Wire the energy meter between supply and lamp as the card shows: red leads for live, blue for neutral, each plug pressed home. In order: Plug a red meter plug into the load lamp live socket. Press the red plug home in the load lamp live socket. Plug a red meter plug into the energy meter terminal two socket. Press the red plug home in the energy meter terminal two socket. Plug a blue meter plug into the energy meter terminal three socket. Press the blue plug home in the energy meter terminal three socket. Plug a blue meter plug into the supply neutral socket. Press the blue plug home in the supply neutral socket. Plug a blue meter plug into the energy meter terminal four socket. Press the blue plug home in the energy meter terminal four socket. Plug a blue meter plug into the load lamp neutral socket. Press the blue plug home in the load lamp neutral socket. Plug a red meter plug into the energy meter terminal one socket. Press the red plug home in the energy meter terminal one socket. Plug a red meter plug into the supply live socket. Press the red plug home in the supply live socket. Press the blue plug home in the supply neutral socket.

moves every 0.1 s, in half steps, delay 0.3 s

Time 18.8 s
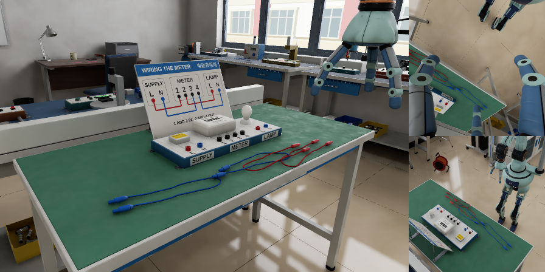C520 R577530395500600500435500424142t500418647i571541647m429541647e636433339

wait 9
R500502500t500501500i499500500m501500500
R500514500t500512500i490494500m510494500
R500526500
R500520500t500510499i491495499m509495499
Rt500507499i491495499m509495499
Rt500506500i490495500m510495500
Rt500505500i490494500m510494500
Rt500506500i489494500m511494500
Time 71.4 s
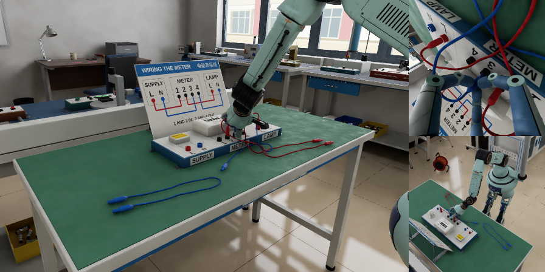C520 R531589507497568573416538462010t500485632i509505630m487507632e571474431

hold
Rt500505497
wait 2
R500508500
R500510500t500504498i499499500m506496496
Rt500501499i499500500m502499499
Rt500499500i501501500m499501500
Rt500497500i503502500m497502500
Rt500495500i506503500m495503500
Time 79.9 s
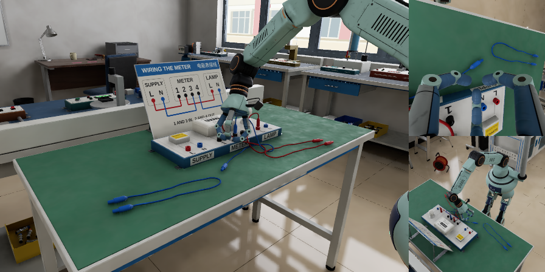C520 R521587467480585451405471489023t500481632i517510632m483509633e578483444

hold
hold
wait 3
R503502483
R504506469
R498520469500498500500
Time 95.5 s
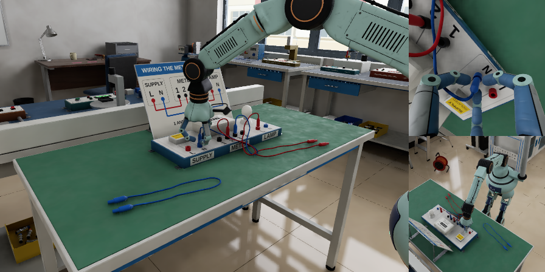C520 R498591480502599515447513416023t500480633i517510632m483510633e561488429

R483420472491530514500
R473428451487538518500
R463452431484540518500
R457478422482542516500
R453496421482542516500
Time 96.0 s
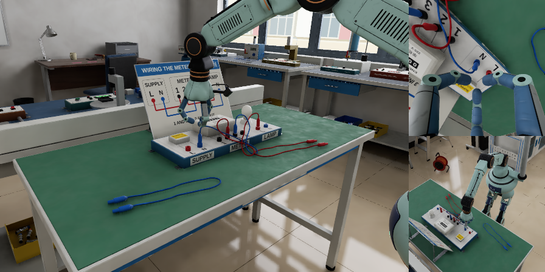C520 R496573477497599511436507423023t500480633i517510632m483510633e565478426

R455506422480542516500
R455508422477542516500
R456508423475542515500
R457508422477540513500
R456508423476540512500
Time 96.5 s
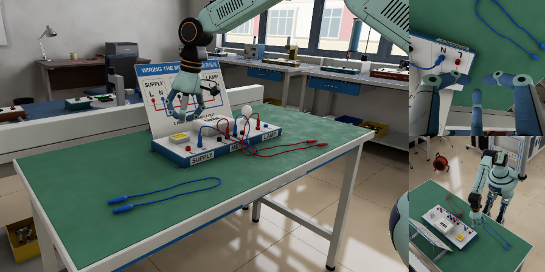C520 R484567456483599499412485455023t500480633i516510632m483510633e565472419

R456510423473540512500
R456514423471540510500
R457520425473540509500
R454534428470538509500
R456552435469538507500
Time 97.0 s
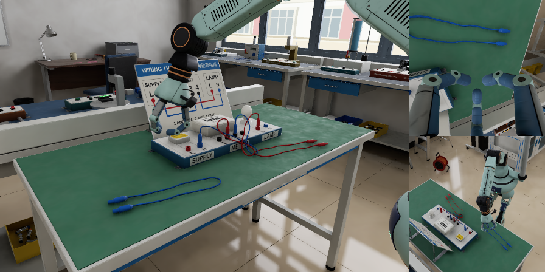C520 R471569435469594487405468497023t500480633i516510632m483510633e563471413

R462570451470534506500
R469580466473532506500
R478574482477524505500
R486558491484516504500
R493536498491508503500
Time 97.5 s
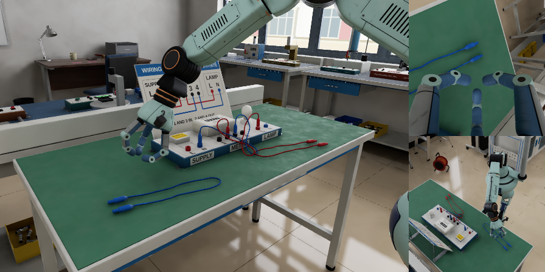C520 R459580416456587476414468540023t500480633i516510632m483510633e556479410

R497514500
R500502500
hold
hold
hold
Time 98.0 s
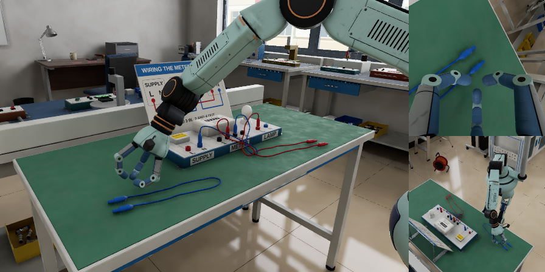C520 R455593413451582471421472555023t500480633i516510632m483510633e552488411

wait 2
R493512496
R486524488500502500500
R479534484
R477534484
R481534485
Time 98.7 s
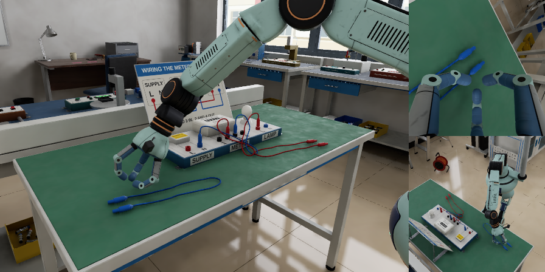C520 R454595413450582472422472555023t500480633i516510632m483510633e551489411

R485528490500502503500
R488520492
R490516495t500505499i496497500m505497499
R494510497t500505500m505497500
Rt500505500i496497500
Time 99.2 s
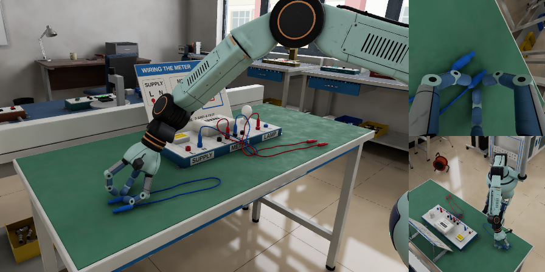C520 R449603409450582472422471556023t500480633i516510632m483510633e547497409

Rt500504501i496498500
R499510501t500498500i498499500m499500499
Rt500501499i497498498m503497498
Rt500502498i495497497m505496496
hold
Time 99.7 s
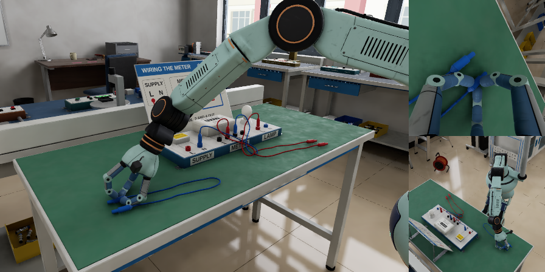C520 R448604408449582472423471556013t500486633i513507633m487508633e546499409

R500508500t500503498m505496497
R500500500t500504498i495497497m506496496
R500490500
R500474500t500505497i495497497m507495495
R500458500t500503498i498499500m505496497
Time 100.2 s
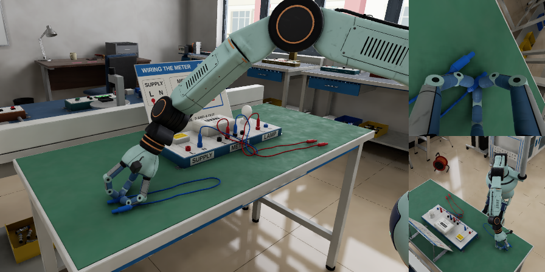C520 R448604409449582472423471556012t500485632i511506631m488508632e546499409

R500446500
R500442500
R500446500
R500456500
R500474500
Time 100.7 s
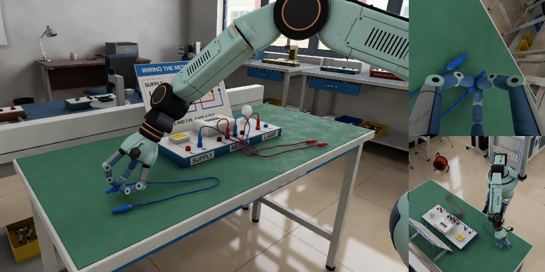C520 R448594409449581472423471556009t500485632i508504630m489508633e548493408

hold
hold
hold
R512486513504498499500
R523472528511494498500
R537458542519492496500
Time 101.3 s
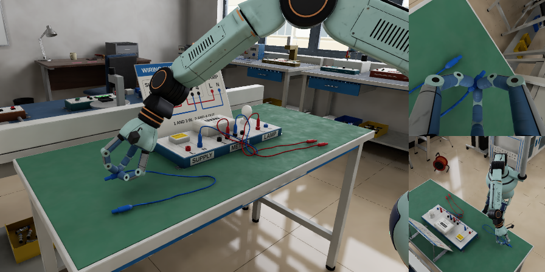C520 R448586408449582472423471556009t500485632i508504630m489508633e550487408

R546448553523490495500
R553444560526490492500t500504498i498499499m505495496
R557446567529488493500t500505497i497499498m506495495
R560454570530488491500m506494495
R562462573531486490500
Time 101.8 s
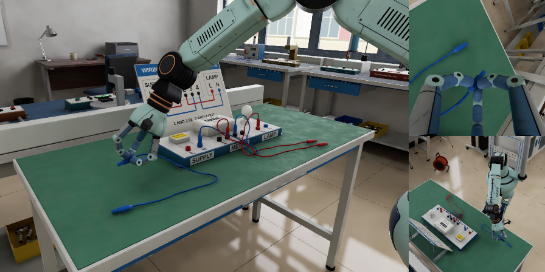C520 R456578417452585480419466548009t500485632i508504630m489508633e556478409

R567472575530486488500
R568482576530486488500
R568488579532486487500
R568494579533486486500
R567498577532486484500
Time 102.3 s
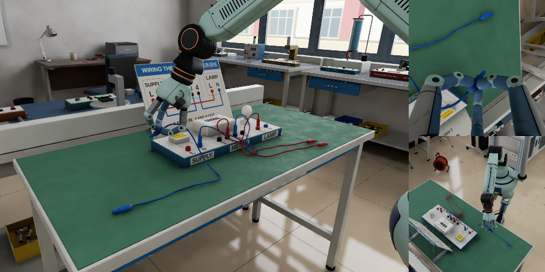C520 R473567437460592499412462528009t500485633i508504629m489508633e567465411

R568498579532484484500
R568496579530484483500
R568496579530486483500
R568498579532486481500
R567498577530486480500
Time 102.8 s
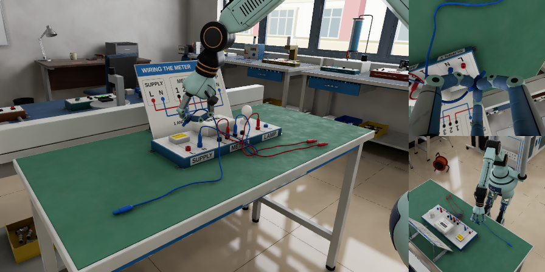C520 R492565459470593521405469504008t500485633i507504629m489508633e575458413

R565498579529486481500
R566498580528486480500
R568498579529488478500
R569498580529488478500
R568500579526488478500
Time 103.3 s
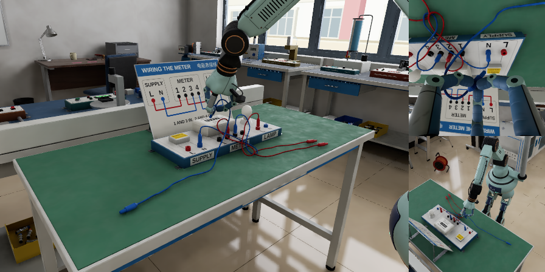C520 R510564481481589542402486484008t500485633i507504629m489508633e581456416

R567506577525490480500i499499500m506493494
R562526573523490478500
R556548566522490480500
R537568545520492481500
R519580523518494484500
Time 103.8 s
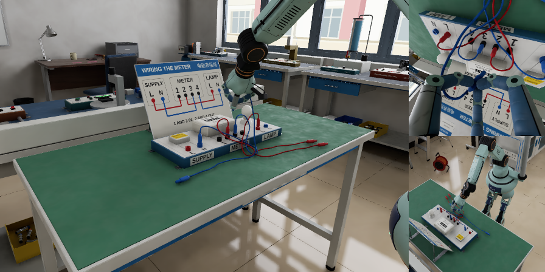C520 R529563502491579561405510472008t500485633i507504629m489508633e584456422

R505572509512496489500
R501550501507498496500
R501526499t500506497i498499500m506495496
Rt500505497i499500500m505496496
hold
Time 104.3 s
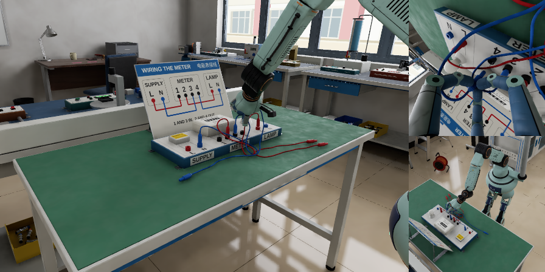C520 R538580513498570572410530468008t500485633i507504629m489508633e578468431

R500502500i499499500m506495496
hold
hold
hold
R501510499497500497500
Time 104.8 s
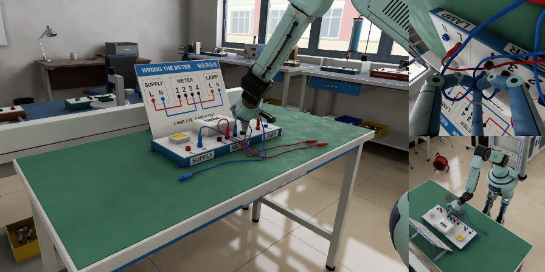C520 R538583513498568573410531469008t500485633i507504629m489508633e577470432

R503518500497500494500
R500516503
R496510504
R496508504
R497506506t500506497i498499499m507494495
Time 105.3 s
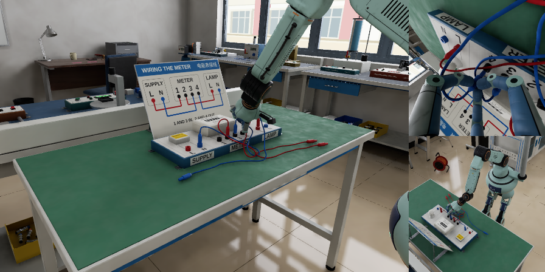C520 R539585513499569572411532468008t500485633i507504630m489508633e576471433

R498506504t500505497i499499500m506495496
R501508501
R501510499
R501512499t500506497i498499499m507495495
Rt500507496i498498499m508494494
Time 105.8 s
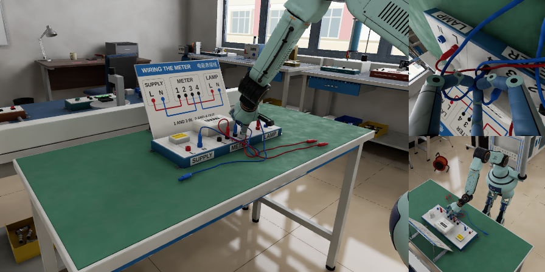C520 R538587514500569572411532468008t500485633i507504630m489508633e575473434

Ri497498499
hold
Rm509494494
hold
hold
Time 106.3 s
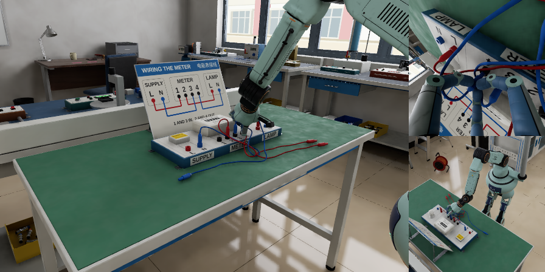C520 R538588514499569572411532469008t500485633i506504629m489507633e575474434

hold
hold
R501504499
R502504496
R502504496
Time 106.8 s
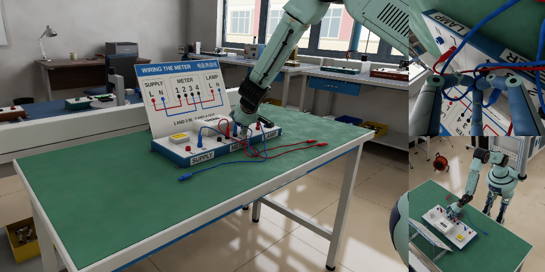C520 R538588514499569572411532468008t500485633i506504630m489507634e575474434

R503506497
R501506499
hold
hold
hold
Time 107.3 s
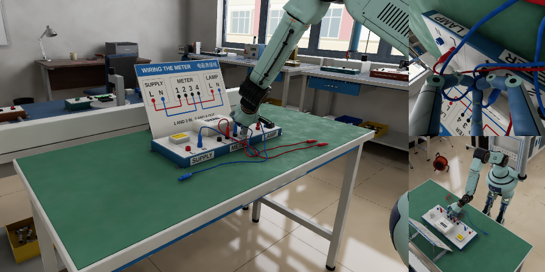C520 R538589513499569572411532469008t500485634i506504630m488507634e575474434

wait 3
Ri499499499m508495494
R501506499t500501498i504502501m502498497
Rt500495499i510506502m496502498
Rt500493499i512507503m493504499
R500504500t500493500m493504500
Rt500497500m495504501
hold
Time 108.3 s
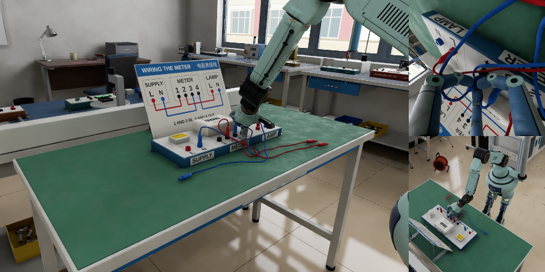C520 R538589513500569572411532469012t500484633i509506630m487507632e575474434

Rm498503500
Rm499502500
hold
R500500500494498497500m500502501
R500500503483492491500
R500500506472488488500m501501501
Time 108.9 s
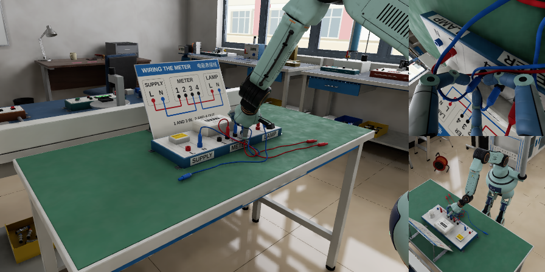C520 R539589513500569572411532468028t500478632i518511633m480511632e575474434

R498500507468484486500
R498500507466480487500
R498500507465480486500
R498500507464480487500m500501501
R498502504462476489500
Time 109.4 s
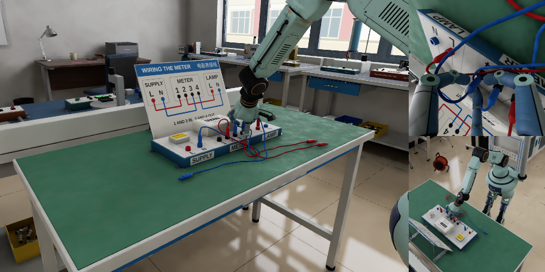C520 R539590514500583557418532453027t500478632i518511633m481511632e577473436

R498504504459474491500m500500501
R497504506458474493500
R497504506459474494500t500505501i496497500m504498501
R498502504463476496500t500505500m504497500
R501502504470480498500t500505500i496497500m505497500
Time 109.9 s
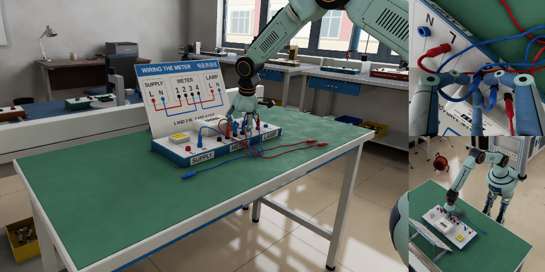C520 R538590515500597525433519428027t500478632i518511633m482511633e581477442

R500502503483488499500t500499500i495497500m505497500
Rt500498500i495498500m505497500
R501502499497498500500i495498500m505497500
R501502499i495497500m505497500
Ri499499500m505497500
